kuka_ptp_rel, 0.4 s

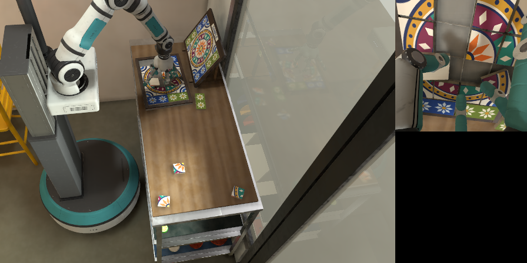R joints -25 38 114 1 29 66, 484 200 74, -2 0 -100, 75 -66 -2, 65, tips 0 -40 147, 111 -36 131, 23 33 147, -24 33 147, -113 -37 129. Torso joints 745. Base. Camera 299 -1087 1539, 17 52 -83, 98 -18 9

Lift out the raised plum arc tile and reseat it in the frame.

PTP_REL {A1 -5.22, A2 -0.39, A3 -1.53, A4 -0.88, A5 0.90, A6 6.00}
GRIP(64.5)
